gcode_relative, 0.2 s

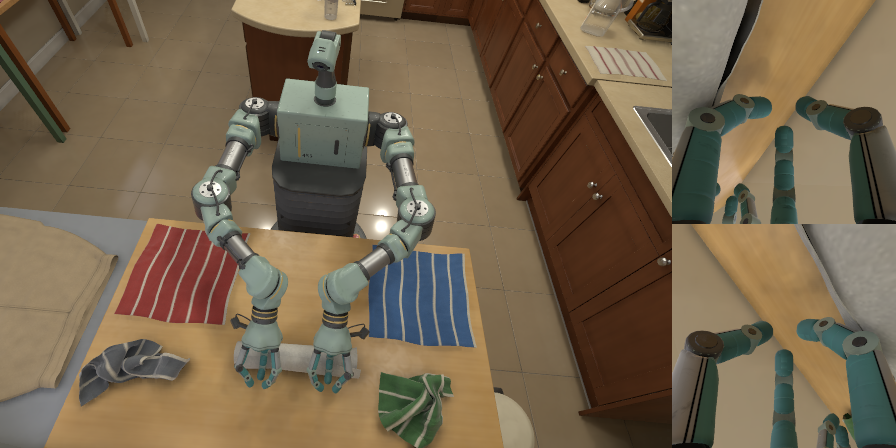R 796 -73 926, 74 0 -67, -34 87 -37, 25, tips 0 -20 146, 19 11 147, -17 10 147. L 791 91 928, 74 0 -67, 33 87 37, 25, tips 0 21 147, 18 -11 146, -17 -10 147. Base. Camera 977 58 1848, -58 1 -82, -8 99 7

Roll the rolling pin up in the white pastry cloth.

T1 G91 G1 X-14.6 Y0.0 Z9.9 A0.0 B0.0 C0.0 S24.2
T1 M100 (index) -2.1 -1.4 -0.3
T2 G91 G1 X-14.7 Y-0.3 Z10.0 A0.0 B0.0 C0.0 S25.0
T2 M100 (index) 0.1 1.3 0.9
